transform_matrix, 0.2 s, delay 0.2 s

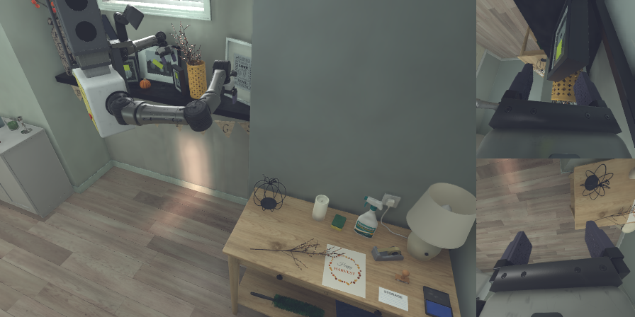R 527 -316 693, 11 7 -99, 59 -81 0, 94. L 569 541 629, 9 -50 -86, 98 19 -1, 72. Base. Camera -175 -1508 1380, 43 66 -62, 84 -55 0
right matrix: 0.803 0.586 0.106 0.527 0.582 -0.810 0.073 -0.316 0.129 0.003 -0.992 0.693; gripper: 0.094
left matrix: -0.167 0.982 0.091 0.569 0.848 0.190 -0.495 0.541 -0.504 -0.005 -0.864 0.629; gripper: 0.072
base: 0.000 0.000 0.000

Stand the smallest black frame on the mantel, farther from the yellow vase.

right matrix: 0.803 0.586 0.106 0.527 0.582 -0.810 0.074 -0.316 0.129 0.002 -0.992 0.693
left matrix: -0.160 0.982 0.096 0.597 0.846 0.187 -0.499 0.528 -0.508 0.001 -0.861 0.600
